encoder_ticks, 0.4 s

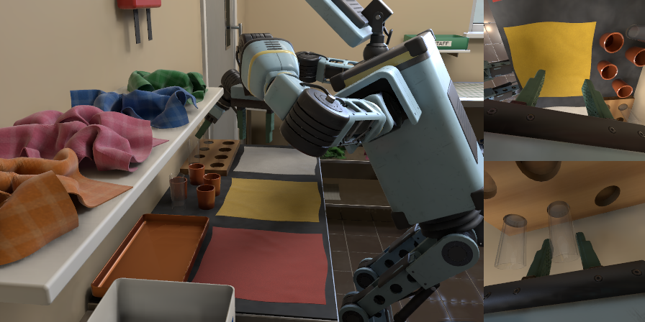R joints 126 0 -99 68 -108 63 -122, 661 84 78, 55 17 -82, -30 96 0, 38. L joints -5 99 63 129 115 -107 -39, 329 372 187, 0 1 -100, 100 1 0, 59. Torso joints 387. Base. Camera -96 1319 498, 41 -84 -34, -90 -44 -1
3483,2046,917,2816,815,2763,660,38,1993,3177,2766,3519,3361,828,1605,59,387,0,0,2048

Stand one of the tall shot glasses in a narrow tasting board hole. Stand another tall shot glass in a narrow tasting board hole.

3480,2047,915,2820,811,2761,664,32,1993,3177,2766,3519,3361,827,1605,59,387,0,0,2048
